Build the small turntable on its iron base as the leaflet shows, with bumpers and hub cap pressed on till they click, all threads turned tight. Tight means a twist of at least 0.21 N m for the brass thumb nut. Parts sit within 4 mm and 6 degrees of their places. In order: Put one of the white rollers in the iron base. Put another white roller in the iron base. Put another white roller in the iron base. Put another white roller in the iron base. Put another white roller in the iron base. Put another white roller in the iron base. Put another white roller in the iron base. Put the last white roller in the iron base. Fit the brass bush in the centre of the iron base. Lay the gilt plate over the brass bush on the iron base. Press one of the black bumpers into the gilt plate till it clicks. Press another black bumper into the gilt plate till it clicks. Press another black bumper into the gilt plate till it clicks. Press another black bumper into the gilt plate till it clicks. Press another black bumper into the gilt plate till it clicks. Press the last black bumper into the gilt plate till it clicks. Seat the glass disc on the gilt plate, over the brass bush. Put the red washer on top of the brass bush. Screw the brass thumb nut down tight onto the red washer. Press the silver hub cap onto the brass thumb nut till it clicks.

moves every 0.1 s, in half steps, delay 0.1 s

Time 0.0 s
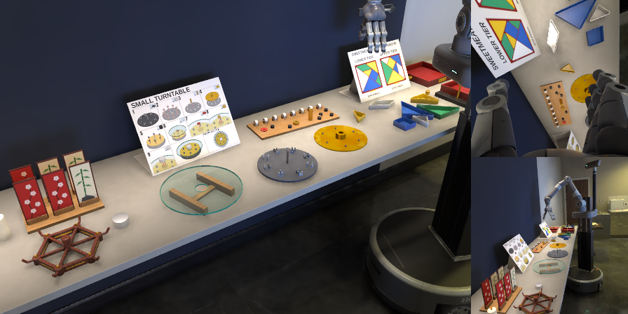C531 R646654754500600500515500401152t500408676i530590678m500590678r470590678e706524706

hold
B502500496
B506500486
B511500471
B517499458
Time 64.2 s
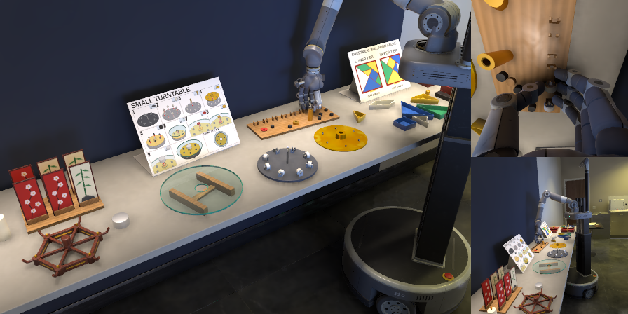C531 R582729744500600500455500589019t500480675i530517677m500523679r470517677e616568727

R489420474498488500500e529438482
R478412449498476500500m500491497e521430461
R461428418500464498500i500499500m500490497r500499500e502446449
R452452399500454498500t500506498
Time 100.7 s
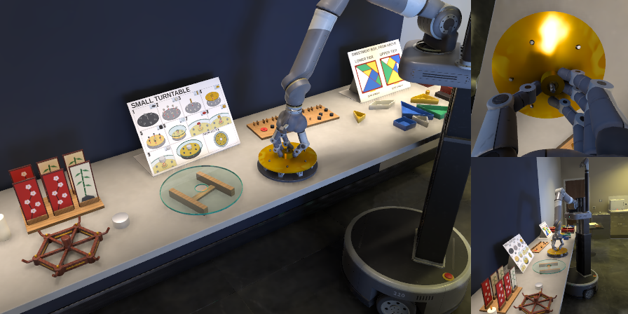C531 R546721628495600503416494554033t500475674i530523678m500532679r470508673e597568652

R498496502
hold
hold
R500496500
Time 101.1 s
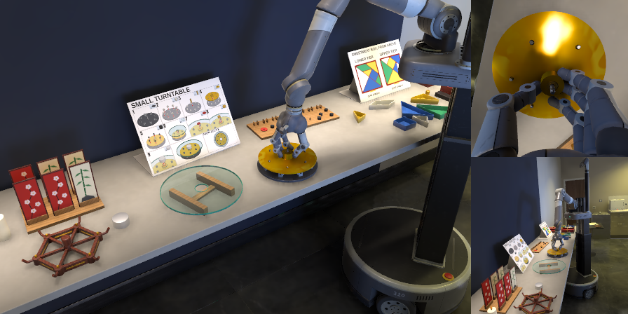C531 R546721628494600504416493554033t500475675i530523678m500532679r470508673e597568651

hold
hold
hold
R500496500
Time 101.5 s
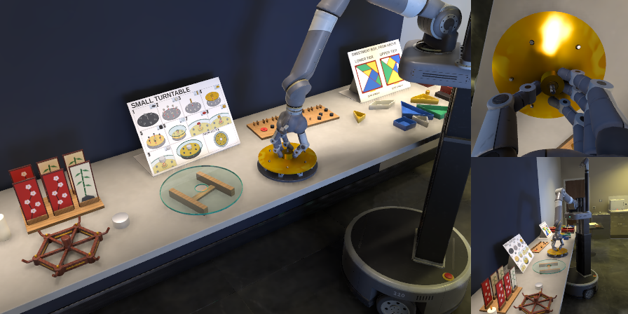C531 R546721628494600504416493554033t500475675i530523678m500532679r470508673e597568651

hold
hold
hold
R498496502t500522491i500487496m500481495
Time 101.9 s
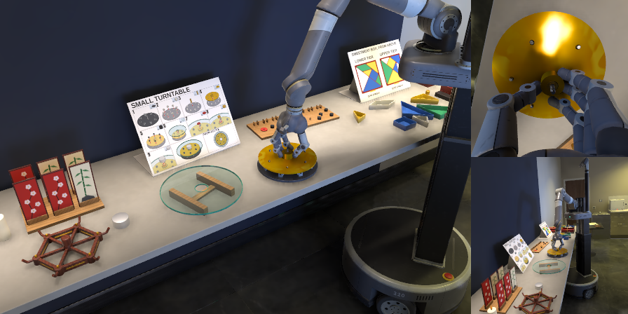C531 R546721628494600504416493554033t500475675i530523678m500532679r470508673e597568651

R498500502t500509497i500495498m500492498
R498500502t500499500i500501500m500501500r500501500
Rt500498500i500502500m500502500r500502500
R498500502t500497500i500503500m500503500r500504500
R500496502t500497500i500504500m500504500r500505501
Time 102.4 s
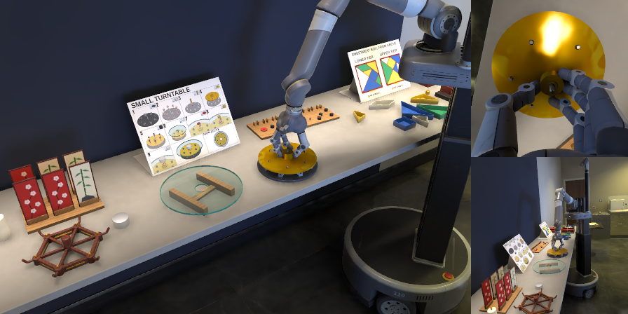C531 R546721629494600504416493554038t500472675i530525678m500534679r470509673e597568651

R500472500t500488500i500512500m500509499r500521503
R503446504500502500500t500484500i500513500r500524504
R515432524500508498500t500489501m500503499r500522504
R527436544500514498500t500495500m500499499
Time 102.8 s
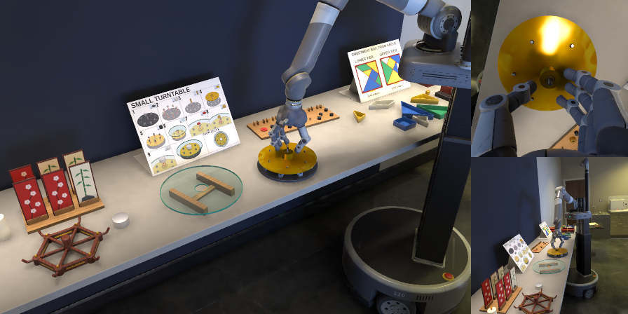C531 R546713629494600504417493555058t500461675i530537678m500542679r470530676e599563652

R531460555500518498500r500506501
R531486555500518498500m500498500r500503500
R521498533500512498500
hold
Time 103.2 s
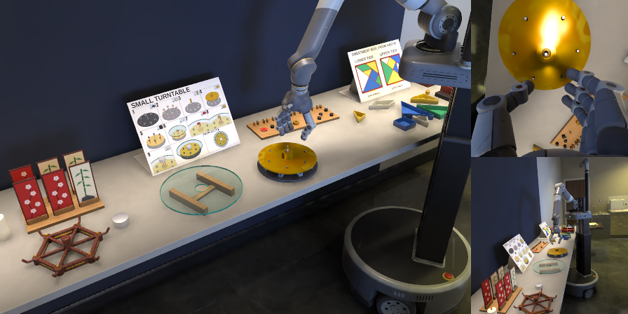C531 R552705640495600504424494565058t500458675i530540678m500540678r470538678e604553658

hold
hold
Rt500497502i500504501m500503501r500505501
R500500502t500485505i500520502m500515503r500523503
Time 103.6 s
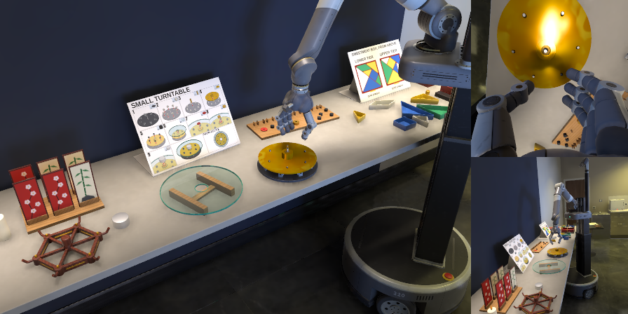C531 R553705641496600504425494566058t500458675i530540678m500540678r470539678e605553659

Rt500467505i500552498m500533504r500554498
Rt500457500i500570485m500541500r500569485
Ri500561477m500535496r500559477
R500500500i500528485r500527486
